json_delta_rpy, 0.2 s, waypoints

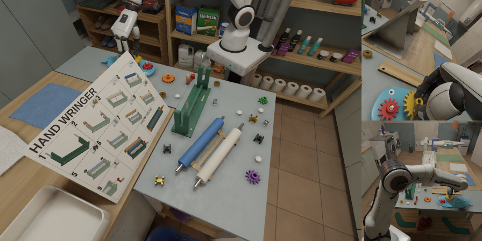R 627 -238 93, 0 1 -100, 97 24 0, 11, tips 22 50 177, 34 82 179, 8 82 178, -14 61 79, -31 60 72. Base. Camera 984 503 593, -40 -43 -81, -73 68 0

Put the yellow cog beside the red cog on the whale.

{"arm": {"position": {"x": 0.9, "y": 0.6, "z": -5.3}, "rotation": {"roll": 1.0, "pitch": 0.4, "yaw": 1.0}, "grip": 0.00, "thumb": {"thumb_x": 2.3, "thumb_y": 17.6, "thumb_z": -5.8}, "index": {"index_x": -2.3, "index_y": -11.2, "index_z": -4.0}, "middle": {"middle_x": 0.3, "middle_y": -7.1, "middle_z": -3.3}, "ring": {"ring_x": -0.2, "ring_y": 0.3, "ring_z": -0.4}, "little": {"little_x": 0.5, "little_y": 0.0, "little_z": 0.0}}, "base": {"forward": 0.1, "left": -0.1, "turn_left": 0.0}}
